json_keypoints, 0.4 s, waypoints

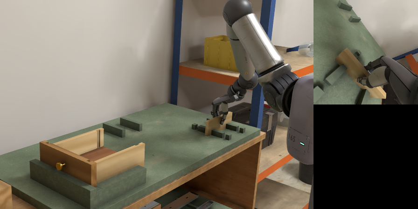R 96 -489 65, 0 0 -100, 51 -86 1, 9, tips 12 27 105, 18 48 106, 3 49 106, -11 48 103. Base. Camera 884 922 612, -34 -89 -30, -94 34 4
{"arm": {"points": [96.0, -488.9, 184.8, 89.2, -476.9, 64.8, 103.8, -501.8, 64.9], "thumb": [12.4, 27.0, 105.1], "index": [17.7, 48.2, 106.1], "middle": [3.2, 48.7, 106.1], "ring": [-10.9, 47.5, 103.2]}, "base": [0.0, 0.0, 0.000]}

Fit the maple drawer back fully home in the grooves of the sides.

{"arm": {"points": [96.0, -488.2, 202.1, 91.3, -479.8, 82.1, 101.4, -497.0, 82.2], "thumb": [13.4, 38.1, 101.4], "index": [17.7, 41.4, 103.4], "middle": [3.2, 44.7, 104.3], "ring": [-10.6, 44.1, 101.9]}}
